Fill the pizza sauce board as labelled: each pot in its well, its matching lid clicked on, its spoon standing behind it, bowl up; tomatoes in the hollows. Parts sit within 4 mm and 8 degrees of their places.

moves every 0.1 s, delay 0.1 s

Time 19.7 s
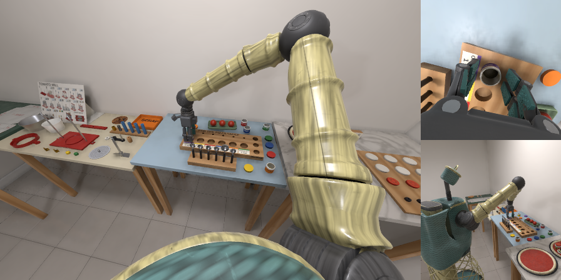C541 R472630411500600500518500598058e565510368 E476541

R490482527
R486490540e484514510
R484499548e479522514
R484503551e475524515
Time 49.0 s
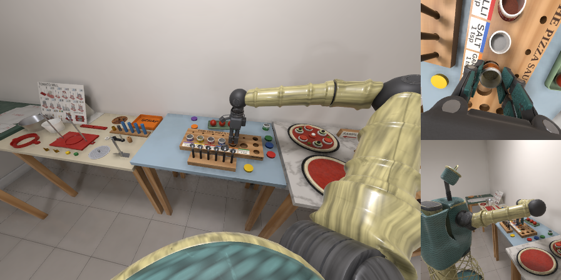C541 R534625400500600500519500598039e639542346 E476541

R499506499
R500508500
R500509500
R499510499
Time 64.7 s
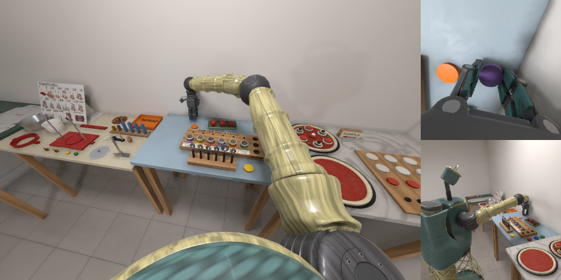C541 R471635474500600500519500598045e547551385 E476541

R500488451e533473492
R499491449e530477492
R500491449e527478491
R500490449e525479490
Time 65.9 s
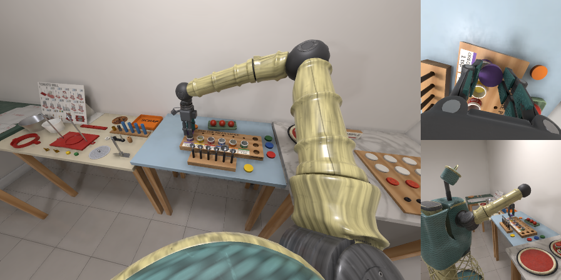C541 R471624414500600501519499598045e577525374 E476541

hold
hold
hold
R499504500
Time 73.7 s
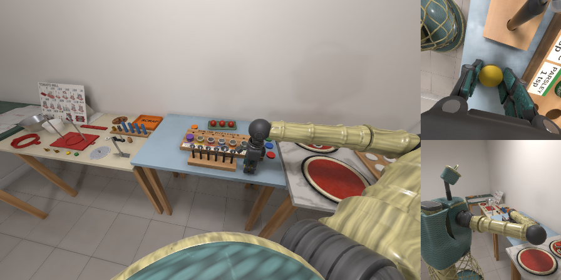C541 R551641362500600500518500598045e664573321 E476541

R499476499e500480500
R500475500e500480500
R500477500e500479500
R500478499e500478500
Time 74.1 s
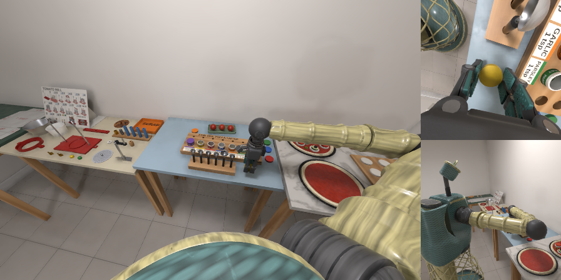C541 R551639362500600500518500598045e664573321 E476541

R499477499e500477500
R499477500e500477500
R500478500e500478501
R500478500e500478500
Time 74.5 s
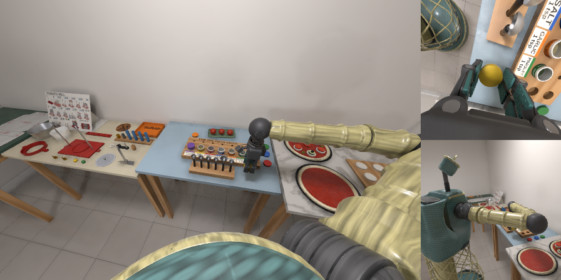C541 R551639362500600500518500598045e664573321 E476541

R499478499e500477500
R499479499e500478501
R499478500e500478500
R500478500e500478500
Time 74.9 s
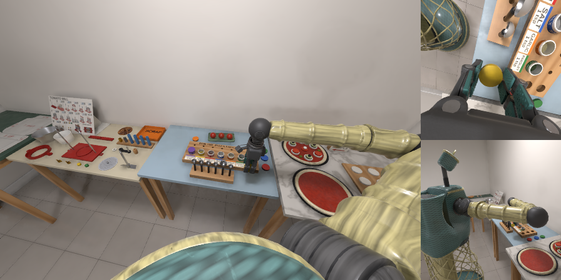C541 R551639362500600500518500598045e664572322 E476541

R500482500e500478501
R500489499e499483501
hold
R499499500
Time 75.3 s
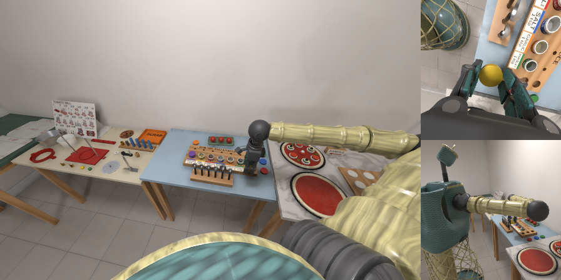C541 R551642362500600500518500598045e664573322 E476541

hold
hold
hold
R496493502
R490488507
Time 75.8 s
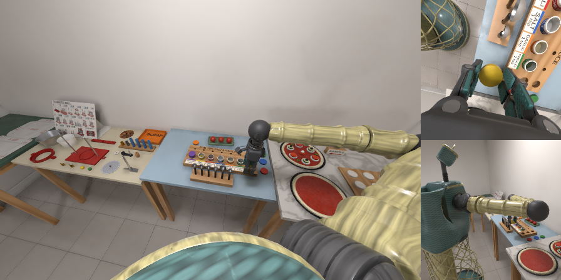C541 R551642362500600500518500598045e664572322 E476541

R479491515
R470497521
R463500526
R459501529
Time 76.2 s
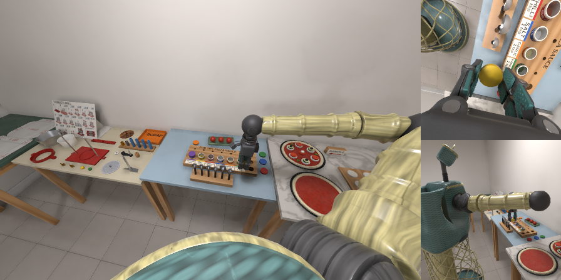C541 R543639368500600500518500598045e655558332 E476541

R457502531
R455503532
R454504533e447476536
R455505532e448485533
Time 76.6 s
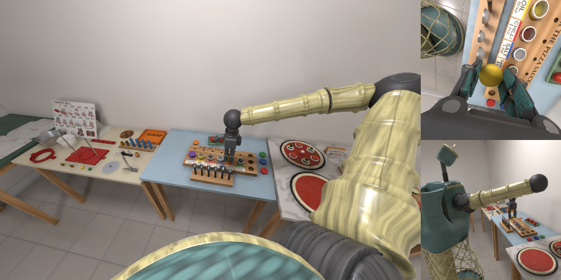C541 R525640381500600500518500598045e633540351 E476541

R456507532e448491531
R456510532e449494529
R457515531e450500527
R458519530e451506525
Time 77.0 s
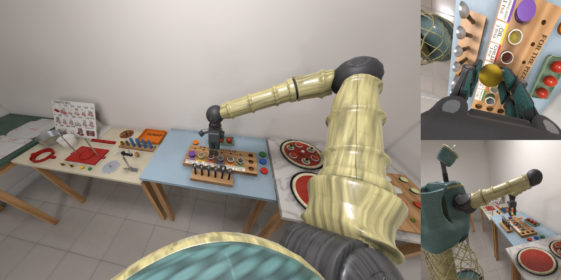C541 R506643395500600499518501598045e610534365 E476541

R463527527e455512523
R469534523e460517521
R480535515e471516515
R491529507501501500500e485514509
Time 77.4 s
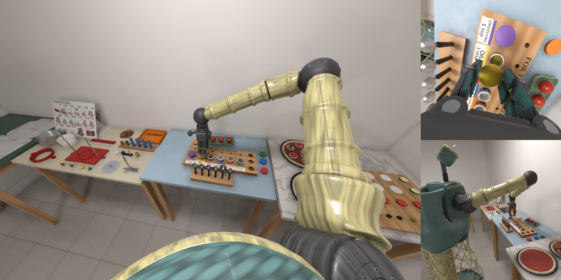C541 R490654406500600499518501598045e590538375 E476541

R498518502e493511505
R500507500501500500500
R500501500
hold
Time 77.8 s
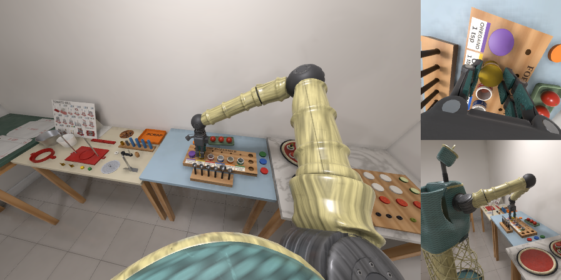C541 R487663408500600500518500598045e585542378 E476541

hold
R500502500
R500506500
R499508500
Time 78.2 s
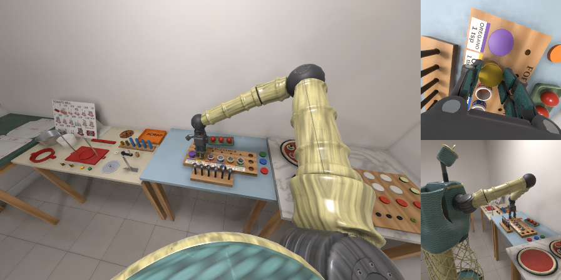C541 R487663409500600500518500598045e585542378 E476541

R499508500
R500508499
R500509499
R500509500
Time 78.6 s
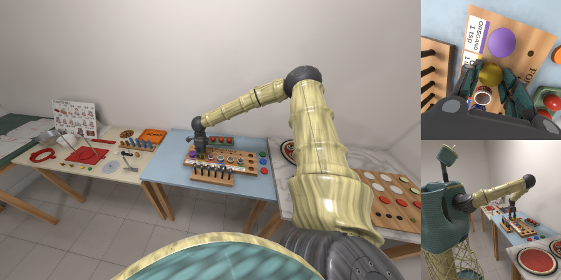C541 R487666409501600500518500598045e584544379 E476541

R500513500
R500515500
R500514500
R500508500e502507501
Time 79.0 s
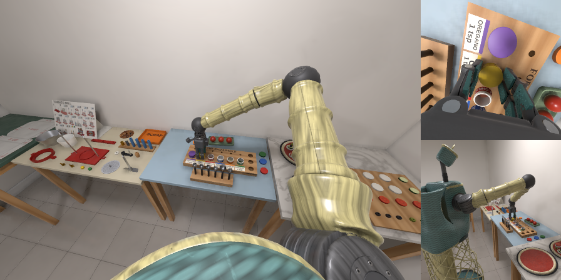C541 R487668409501600501518499598045e583544380 E476541

R500498500e505502499
R500491499
R500486499
R499488499
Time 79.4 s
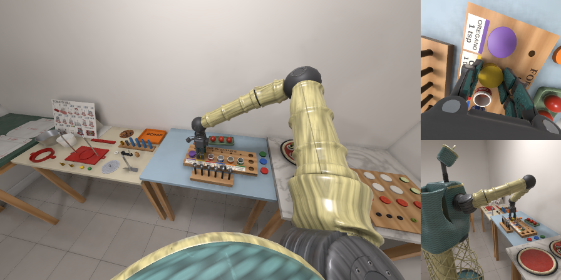C541 R487666408500600500518500598045e584544378 E476541

hold
hold
R500500500
hold
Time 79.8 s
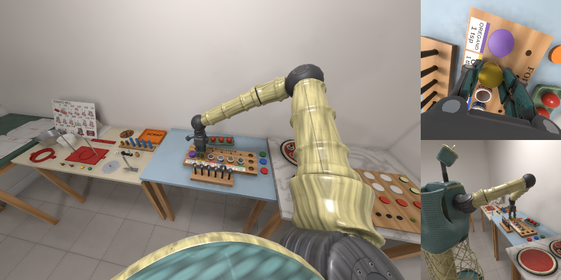C541 R487664409500600500518500598045e585543378 E476541

hold
hold
hold
R500506500
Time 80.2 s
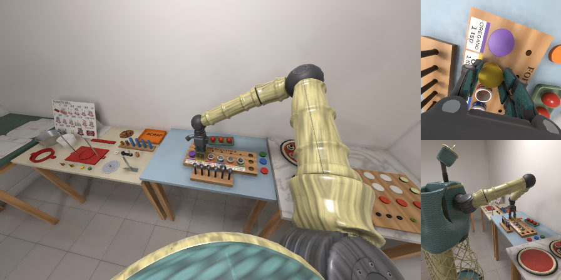C541 R487664409500600500518500598045e585543378 E476541

R500512500
R500511499
R500505500500500500517
hold
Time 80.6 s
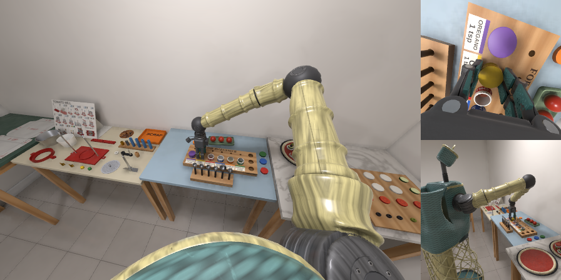C541 R487667408501600500518500598045e583544379 E476541

R499497499
R499493499e505500499
R501488499
R507486498
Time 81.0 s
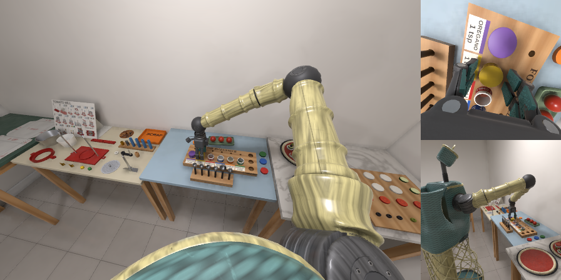C541 R487666409500600500518500598062e584544379 E476541

R514486496
R527490494
R540495491e541499485
R548499489e550503481
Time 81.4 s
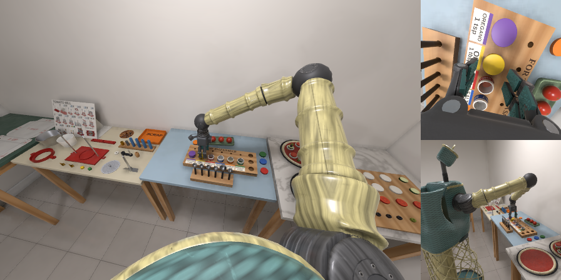C541 R494661407501600500518500598062e592541376 E476541

R551501488e550505479
R550501488500500500500e550505476
R550501488e549507474
R550500488e548510472
